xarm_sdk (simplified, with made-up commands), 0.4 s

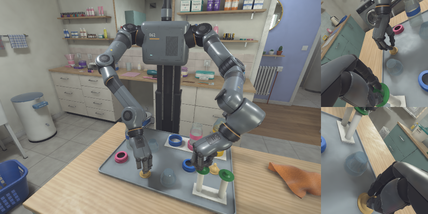R 632 26 48, 0 0 -100, 82 57 0, 4, tips 17 36 124, 24 56 125, 6 59 125, -13 41 60. L 664 245 144, 0 1 -100, -34 94 1, 7, tips 17 -33 124, 24 -55 125, 6 -57 125, -13 -40 64. Camera 1073 185 550, -88 -19 -44, -21 98 0
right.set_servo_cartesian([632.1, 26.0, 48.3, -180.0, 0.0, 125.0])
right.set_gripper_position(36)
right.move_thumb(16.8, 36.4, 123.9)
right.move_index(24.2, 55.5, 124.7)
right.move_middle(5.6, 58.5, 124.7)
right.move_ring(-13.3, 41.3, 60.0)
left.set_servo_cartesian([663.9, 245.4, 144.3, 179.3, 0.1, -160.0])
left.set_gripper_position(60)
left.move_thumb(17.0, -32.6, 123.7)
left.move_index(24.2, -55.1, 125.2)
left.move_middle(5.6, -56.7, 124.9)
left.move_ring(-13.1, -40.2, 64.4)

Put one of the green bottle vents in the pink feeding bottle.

right.set_servo_cartesian([632.4, 26.3, 48.2, -180.0, 0.0, 125.0])
right.set_gripper_position(0)
right.move_thumb(17.5, 42.8, 122.2)
right.move_index(24.3, 52.9, 123.9)
right.move_middle(5.6, 55.1, 123.3)
right.move_ring(-13.2, 41.3, 59.9)
left.set_servo_cartesian([663.9, 245.4, 189.5, 179.2, 0.0, -160.0])
left.set_gripper_position(0)
left.move_thumb(16.9, -38.8, 121.8)
left.move_index(24.2, -51.1, 123.3)
left.move_middle(5.6, -53.0, 123.6)
left.move_ring(-13.2, -40.2, 61.4)
